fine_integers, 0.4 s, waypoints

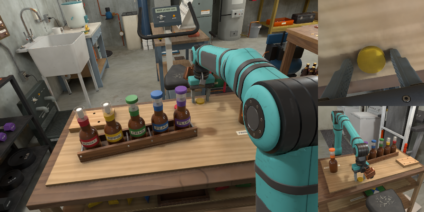R 789 173 28, 0 0 -100, -26 97 0, 59. Camera -32 201 553, 81 18 -56, 15 -98 -8
78915,17336,2804,4124,-31138,-47,5868

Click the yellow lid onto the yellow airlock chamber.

78916,17373,2615,4124,-31143,-48,1868
